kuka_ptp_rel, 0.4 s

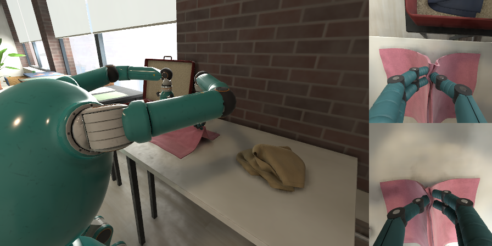R joints 111 52 -69 80 92 -95 -127, 589 -135 191, 0 0 -100, -100 0 0, 2, tips 0 -9 145, 12 10 146, -12 11 146. L joints 119 50 -82 78 -81 88 53, 591 110 190, 0 0 -100, 100 -2 0, 0, tips 0 7 145, 12 -11 147, -12 -11 147. Torso joints 379. Base. Camera -89 -630 552, 69 62 -38, 67 -75 0

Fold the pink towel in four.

R: PTP_REL {A1 4.29, A2 -0.42, A3 0.20, A4 -3.76, A5 2.45, A6 -3.46, A7 -1.87}
R: GRIP(0.0)
L: PTP_REL {A1 3.27, A2 -0.47, A3 1.34, A4 -3.54, A5 1.98, A6 4.17, A7 -1.92}
L: GRIP(0.0)
SET_torso({t1 1.9})
